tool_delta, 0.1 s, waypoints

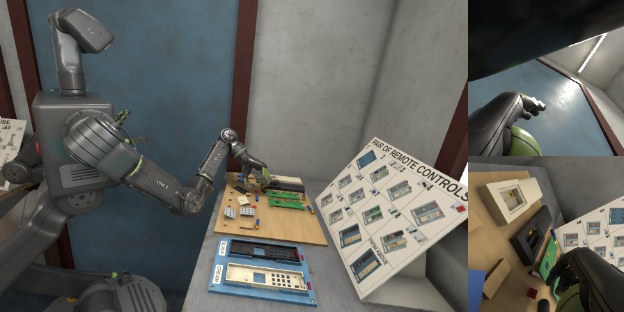R 120 408 805, 11 86 -49, 99 -12 1, 10, tips 17 30 107, 17 65 108, 6 44 74, -10 40 66, -21 39 60. L -367 232 929, 82 -49 29, 50 86 6, 96, tips 15 12 123, 21 -106 124, 4 -106 125, -13 -107 122, -28 -104 102. Base. Camera 435, 3 33 94, 100 -8 0

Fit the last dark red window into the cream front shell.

R510498511500500499501t500500500i500500500m500500499r500500500l501500499 L500500500499499499500t500500500i500500500m500500500r500500500 B500500501
